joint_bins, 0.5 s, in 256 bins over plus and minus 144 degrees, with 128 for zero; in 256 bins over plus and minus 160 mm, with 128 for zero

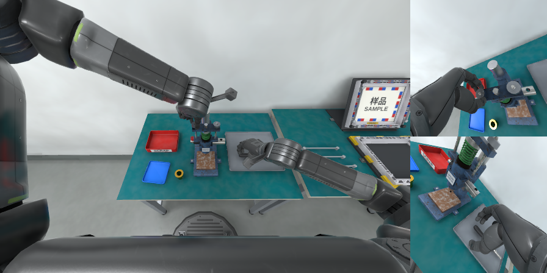R joints 31 57 -54 133 31 -70 47, 361 -176 912, 0 0 -100, 94 35 0, 50, tips 15 14 124, 23 79 125, 6 79 125, -10 40 66, -21 39 59. L joints 124 12 -123 115 76 -71 122, 430 36 1057, 0 -1 -100, -95 -32 0, 18, tips 16 -29 124, 24 -62 126, 7 -63 126, -10 -43 56, -22 -42 51. Torso joints 359. Base. Head 0 52. Camera 69 -2 1444, 61 0 -79, 0 -100 0

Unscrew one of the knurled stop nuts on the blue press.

128 128 128 128 128 128 128 134 128 128 128 128 128 128 128 128 128 128 128 128 128 128 128 120 119 132 106 151 105 159 8 127 128 128 128 128 128 128 128 128 128 128 128 128 128 128 127 128 128 128 128 128
